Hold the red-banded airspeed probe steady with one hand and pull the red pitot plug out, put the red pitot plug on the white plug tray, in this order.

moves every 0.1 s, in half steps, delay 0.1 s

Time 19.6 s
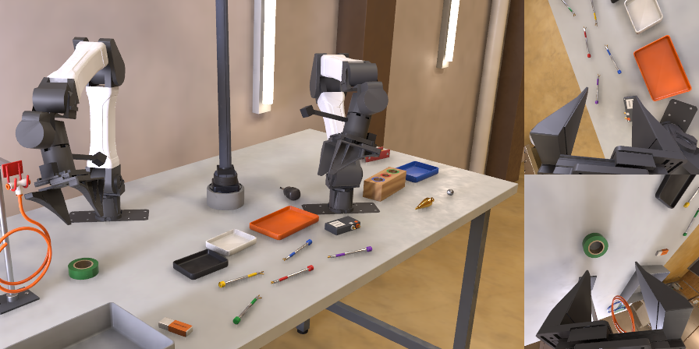C520 R409645564525588459593467486075 L538635609477589461473532591075

hold
R506500502500502498500 L497502480491520491500
R512498503500504496500 L493504449475554478500
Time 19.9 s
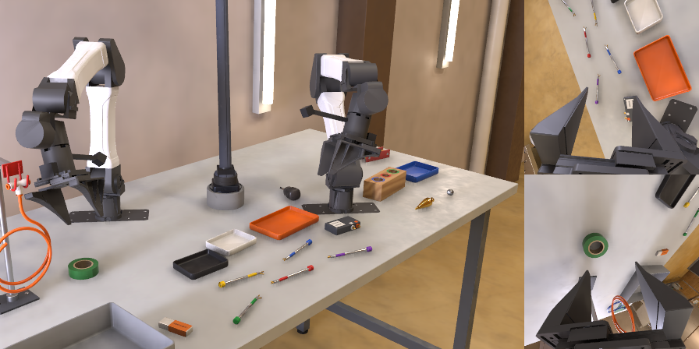C520 R409645564525588459593467486075 L537635609476589462474532591075

R520498507500506494500 L487510425464586466500
R528496508500506494500 L483516415458610459500
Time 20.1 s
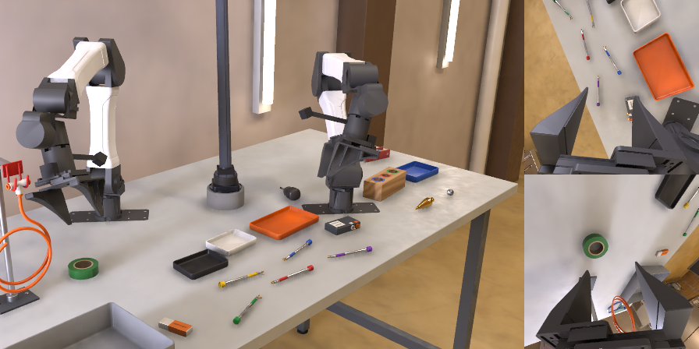C520 R410645565525588460593467486075 L536636606475589463489535593075

R531496510501506492500 L481522421462618460500
R533496510 L484526433472616462500
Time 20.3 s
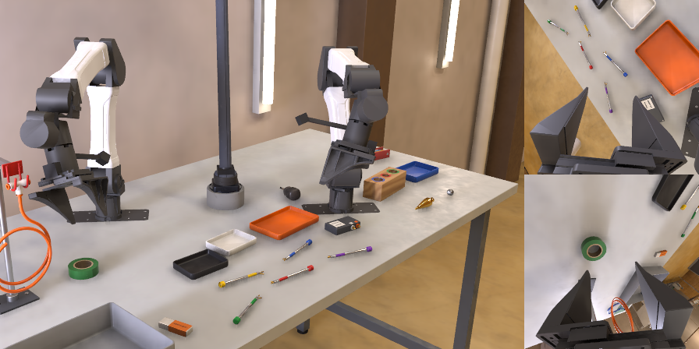C520 R412644566526588460593465485075 L535638600473589464517541590075

R535496510501506492500 L485526445480610467500
R539496513501504492500 L487524453484606469500
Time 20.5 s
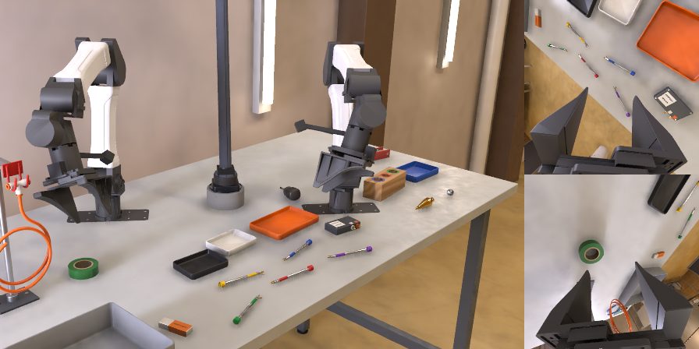C520 R415644567527587460592464485075 L533640596471590468542542580075

R541496515501504490500 L489524459488604469500
R543494517501504490500 L492522461488602469500
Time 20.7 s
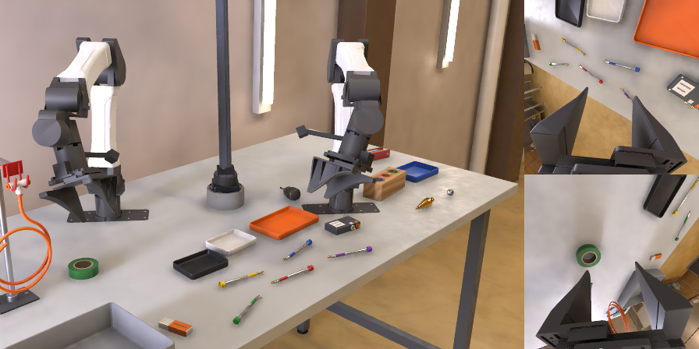C520 R417644568529587460592463485075 L531642592469591473562541567075

R543494517501504490500 L496522462490600469500
R545492517499504488500 L500522464492600469500
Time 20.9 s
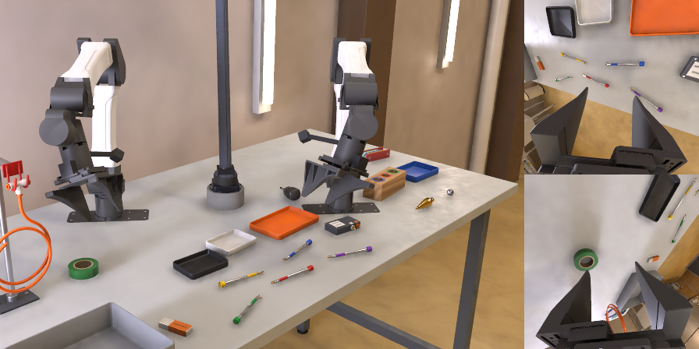C520 R420644570530587461591461485075 L530643588469592477578538549075

R545492517499504488500 L500522462492600469500
R543492517499504488500 L503520460492602469500
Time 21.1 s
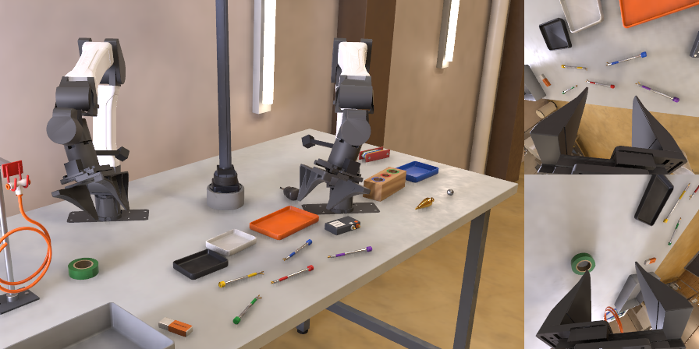C520 R424644572532586460590460485075 L529644584471594482589534529075

R543490517501504488500 L503518458492602469500
R543490515501502488500 L503518456492602469500
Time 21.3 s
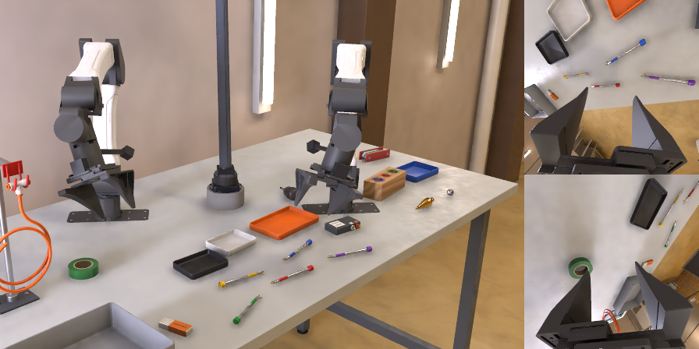C520 R427643573534585460589458485075 L528645580473595486596528507075

R545488515501502488500 L503518454490602469500
R545488517499502486500 L503520452490602471500
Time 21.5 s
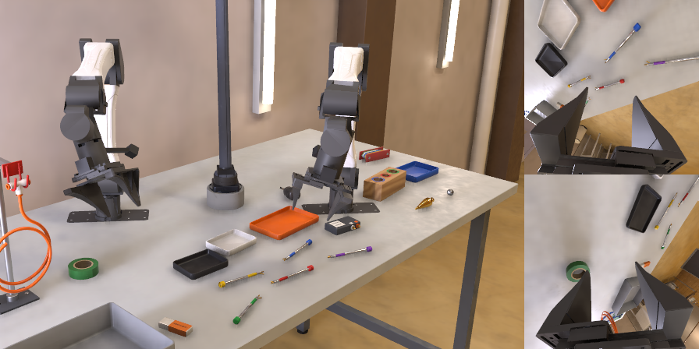C520 R429643574536585461589456485075 L527646576476596489596522484075

R545488517499502486500 L501520446488602471500
R545488517499502486500 L498522440486600471500
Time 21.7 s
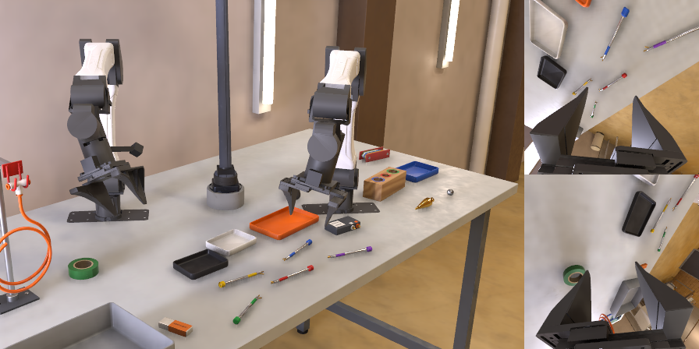C520 R433642576538584461587454486075 L526648572480597491591516462075

R543490515501502488500 L494524437484596473500
R541490515499502488500 L490528435484590475500
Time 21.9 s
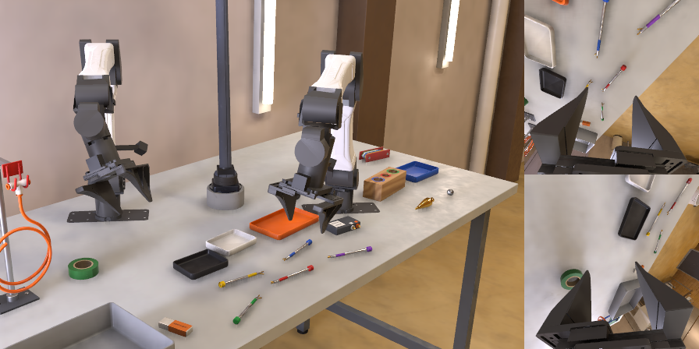C520 R436641578540583461586452486075 L524649567483598491581509442075

R537490514499502488500 L484530441483576479500
R535490514499502490500 L479532447485558485500
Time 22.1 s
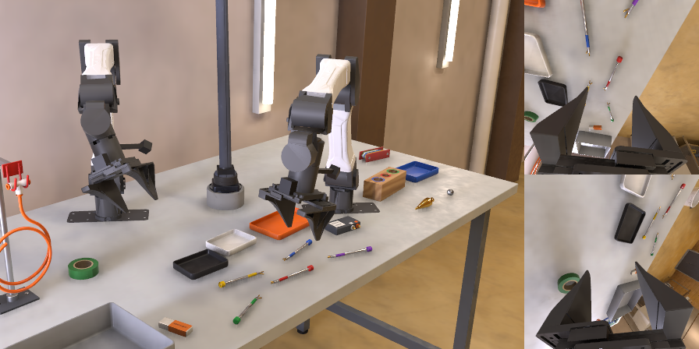C520 R438641579542582461586450487075 L522652563486599491569503427075

R531490512499500490500 L479534459
R529492510 L482540473492516497500
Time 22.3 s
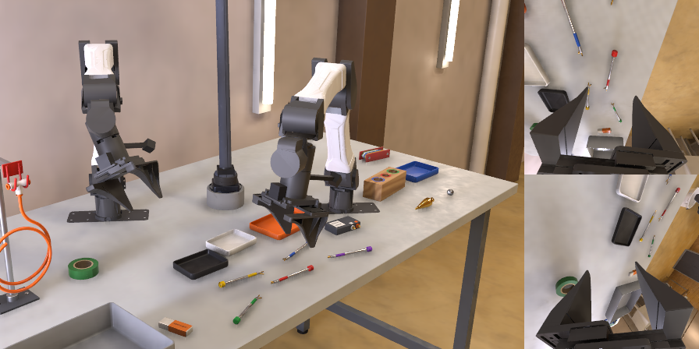C520 R441640580544581461585448487075 L521654561488599490560499420075

R525494512501498492500 L487536489498502500500
R523496515500496494500 L496528502502496498500
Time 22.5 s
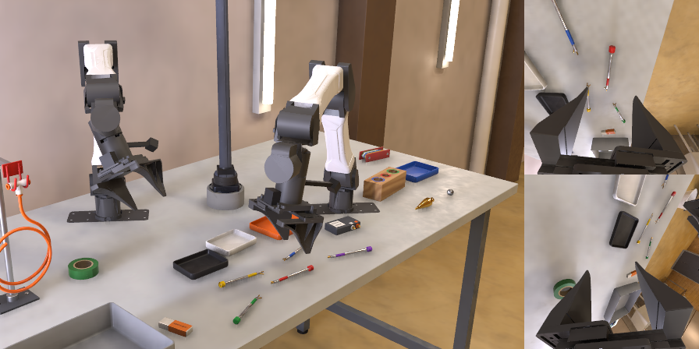C520 R443640581545581461584447488075 L519657560488599490558499418075

R517498513498496496500 L500516506504494498500
R513498509
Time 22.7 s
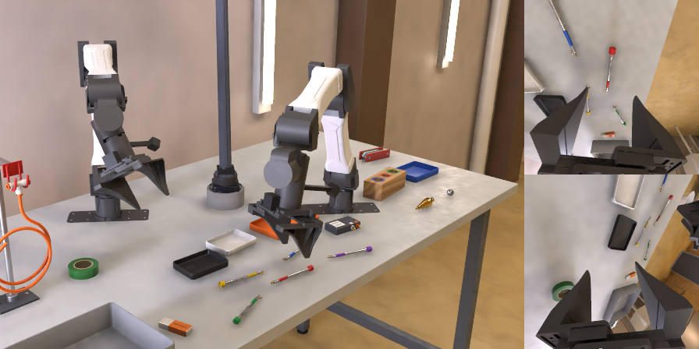C520 R444640583546580462584447489075 L519658560488599491558499419075

hold
R506498498500500498500
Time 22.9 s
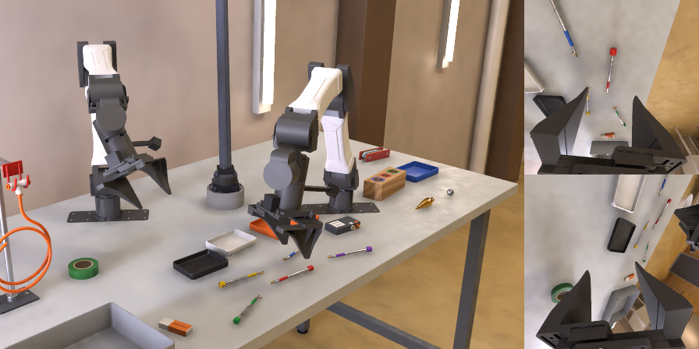C520 R444640583547580462584447490075 L519658560488599491559500419075

hold
L500502502502498498461
L490512495502492500500
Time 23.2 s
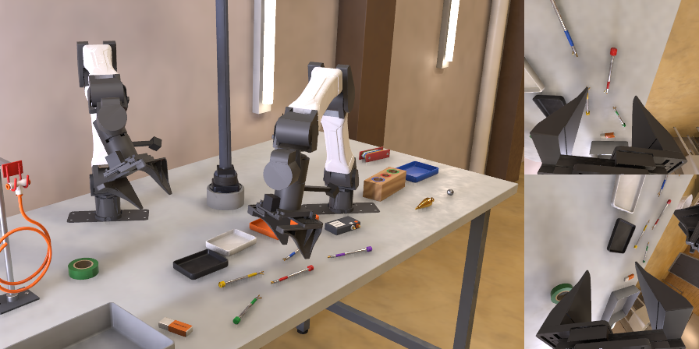C520 R444640583547580462584447490075 L519659560488599491559500419075

L473528486502484500500
L463544476502482502500
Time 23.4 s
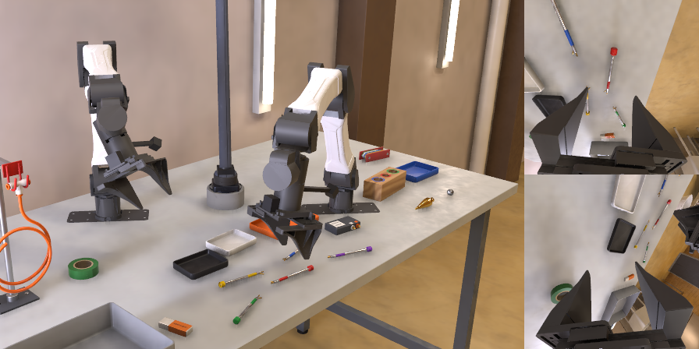C520 R444640583547580462584447490075 L518660560488599492560500420075

L458556465498486502500
L466558466494492502500
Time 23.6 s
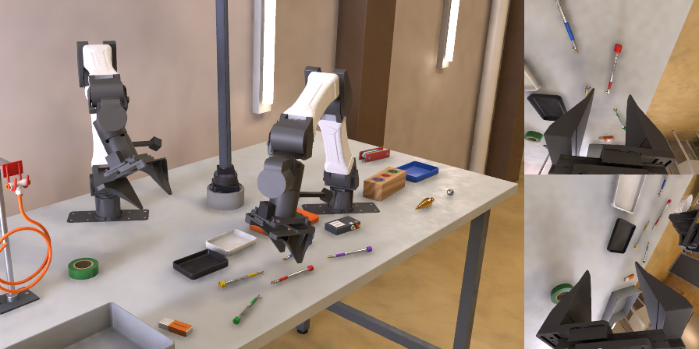C520 R445640583547580462584447490075 L515664558489599493563502422036

L478554475494498502500
L489546485496500500500
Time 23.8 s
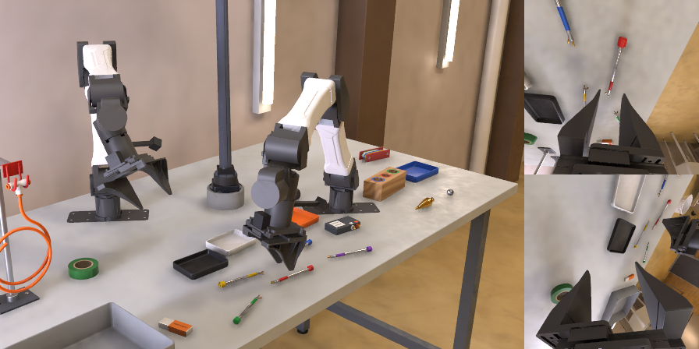C520 R445640583547580462584447490075 L513668557488599492563501422036

L496538494500500500500
L500530502502500498500
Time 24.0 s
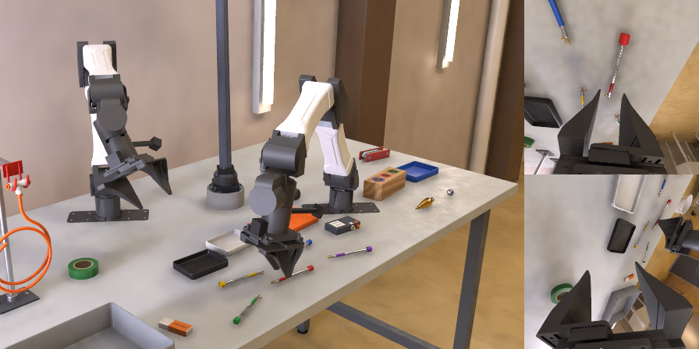C520 R445640583547580462584447490075 L513671557488599492563501422036

L503524508504500498500
L505518510504500496500
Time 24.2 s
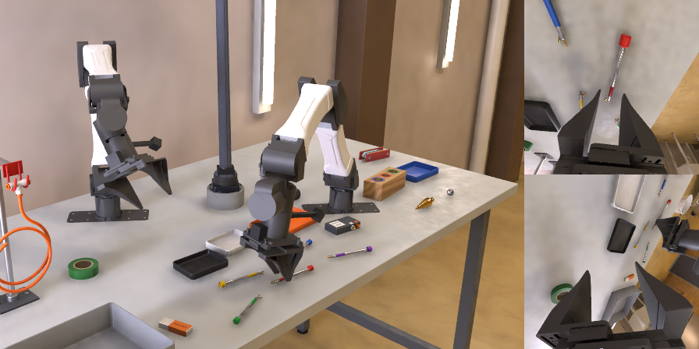C520 R445640583547580462584447490075 L513672557489599493563502422036

hold
hold
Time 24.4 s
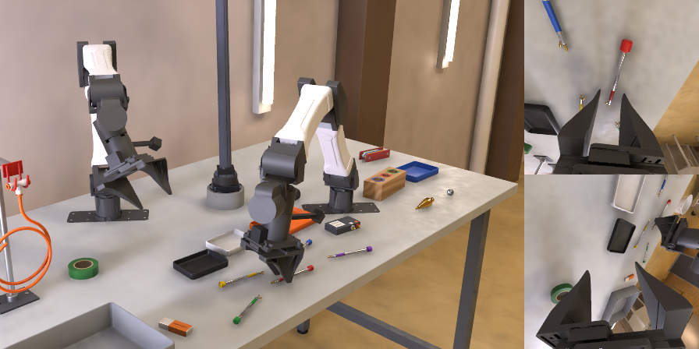C520 R445640583547580462584447490075 L513673558489599494563502422036

hold
R502496498498500498485 L502504500500500498464
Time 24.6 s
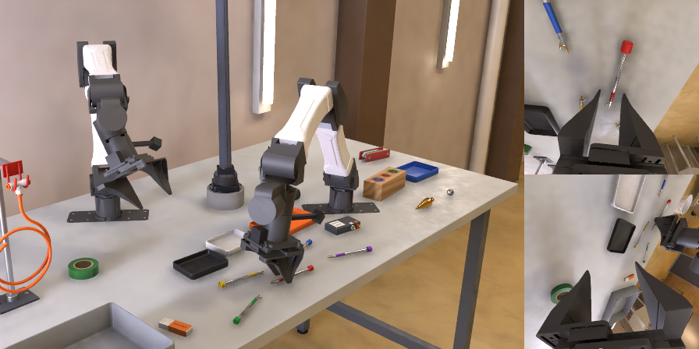C520 R445640583547580462584447490075 L513673558489599494563502422036

hold
hold
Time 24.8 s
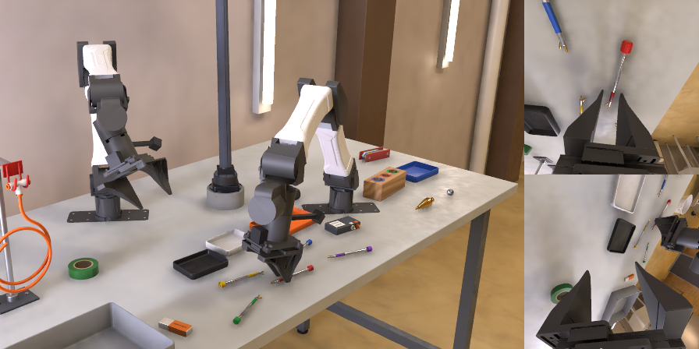C520 R444640583547580462584447490060 L513673558489599494563502422006

hold
R504498498
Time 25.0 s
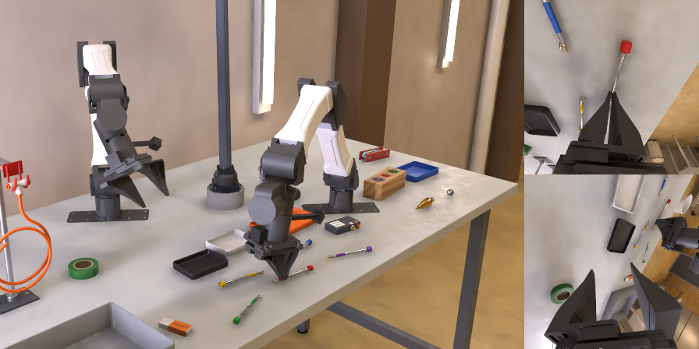C520 R444640583547580462584446490060 L513673558489599494563502422005

R527488490499510488500 L501490518508494501500
R562474478496526476500 L497468544518488501500
R602460478494534462500 L471438550523470515500
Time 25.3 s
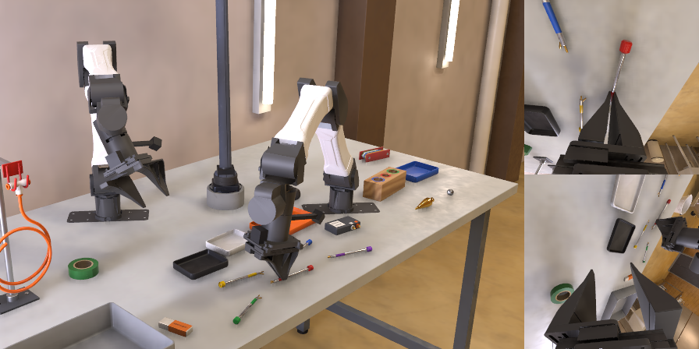C520 R446640583547579462583446490060 L513673558489599495563503422005

R631450490493532451500 L433412542520450535500
R648442505491522445500 L394398525513432555500
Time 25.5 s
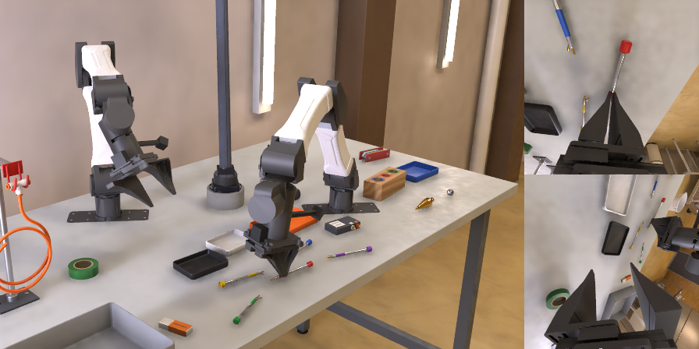C520 R453638584551576460579440487060 L512669561488599498567507426005

R653438520490510443500 L363398511508420571500
R647446527487502447500 L355406511505420574500
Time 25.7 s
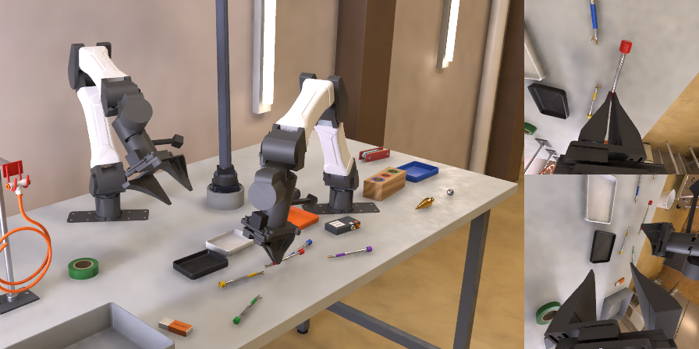C520 R464636586558569458571432486060 L506662562477597497575516436005

R634460533487494453500 L363418513504426570500
R612488531490490465500 L386432523504440556500
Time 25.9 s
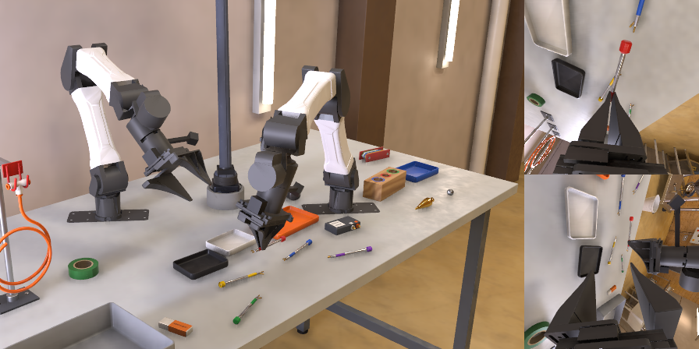C520 R474634590566562458564424489060 L497656564463592492582529451005

R587516526493488480500 L414448531503454540500
R559536518496490494500 L442460536
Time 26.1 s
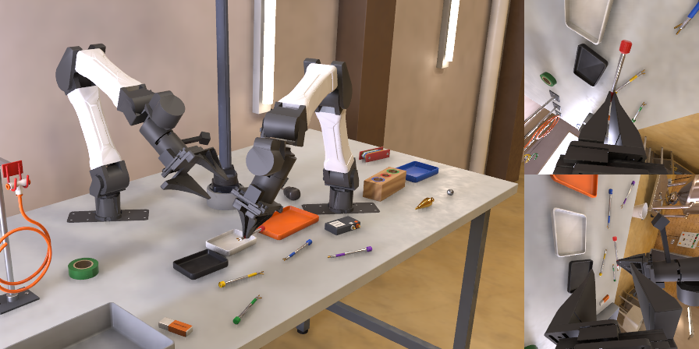C520 R482634594572557460559420492060 L489652567453587488584540462005

R537548512500492504500 L466472538501486512500
R517548509503494508500 L484480531500496504500
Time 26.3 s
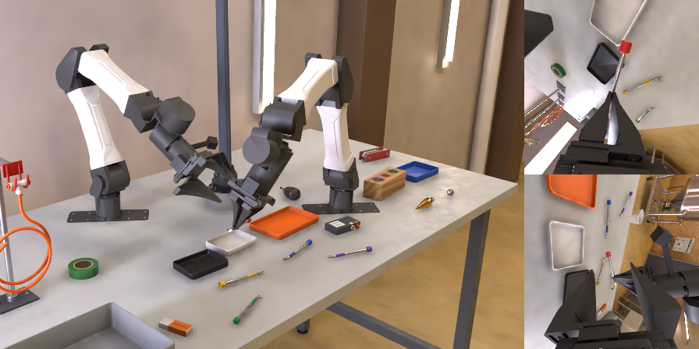C520 R486638596574557463559420494060 L486649571449585485584545468005

R502540506503496510500 L497490522498504500500
R496526506503498508500 L505496512498506498500
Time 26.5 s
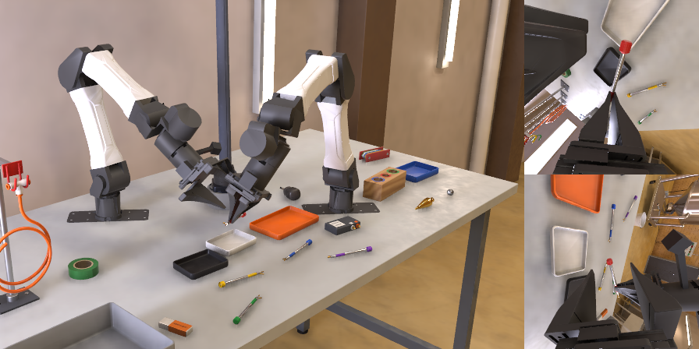C520 R488642597573559465561421494060 L484648573448584485583546469005

hold
hold
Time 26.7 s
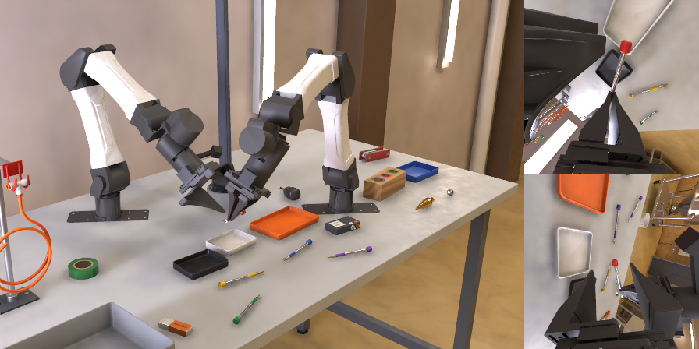C520 R488643597572560466562422493060 L484648574448584485583545468005

hold
R498508500498498502478
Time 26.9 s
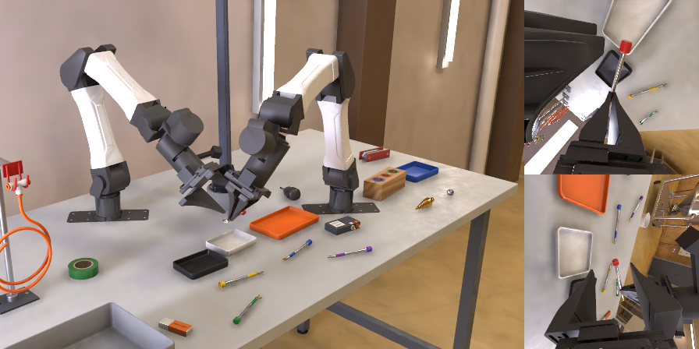C520 R488643597572561466562422493060 L485648574448584486583545467005

R513504489492498494500
R529500478485498485500
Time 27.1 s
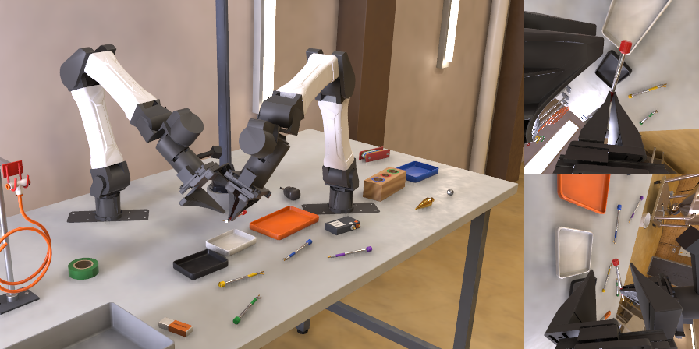C520 R487644597572561466563422493041 L485648574448584486583545467005

R540496472481498479500
R542494473
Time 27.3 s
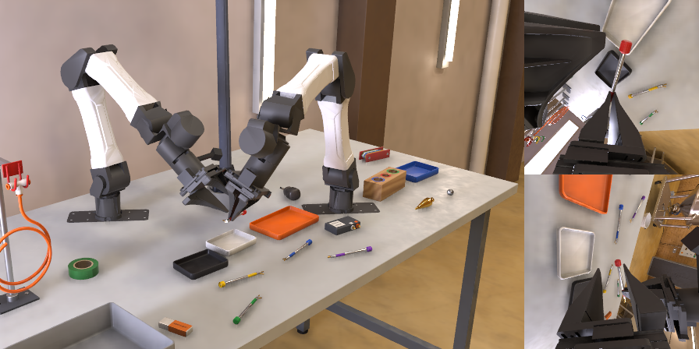C520 R488646596572560466562422494038 L485648574448584486583545467005

R536496476
R525504484493500492500
